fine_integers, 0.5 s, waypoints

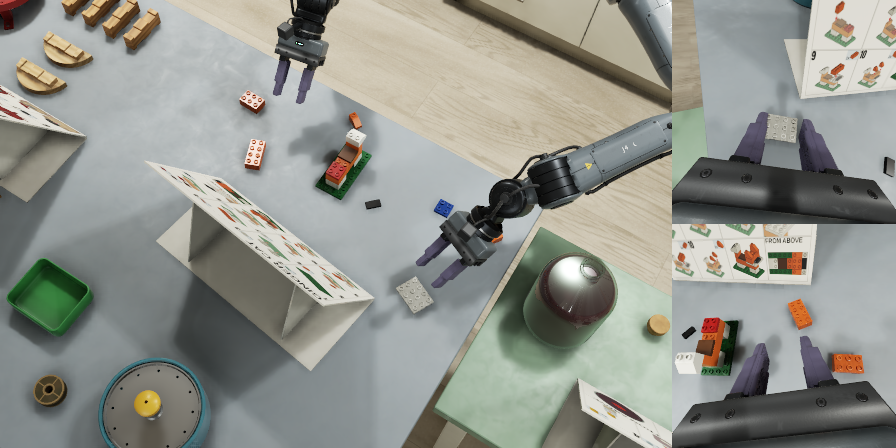R 433 -195 113, 70 12 -71, 17 -99 0, 42. L 613 251 89, 68 -33 -66, -43 -90 0, 42. Camera 1224 421 1484, -38 -24 -89, -54 84 0
43339,-19480,11305,-28332,-2350,-11754,4158,61298,25130,8850,26365,-5977,12001,4158

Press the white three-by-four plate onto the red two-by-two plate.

43336,-19509,11337,-28335,-2337,-11759,4158,61312,24953,7713,26376,-5947,12000,4158
